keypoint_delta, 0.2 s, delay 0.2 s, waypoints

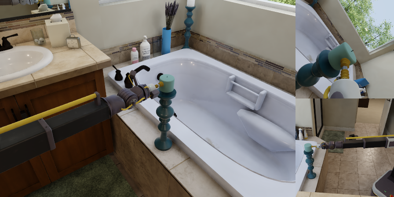R 60 517 832, 73 7 68, 30 -93 -23, 0. Camera 924, 0 58 81, 100 0 0

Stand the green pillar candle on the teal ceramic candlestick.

R499519501502498498502498498
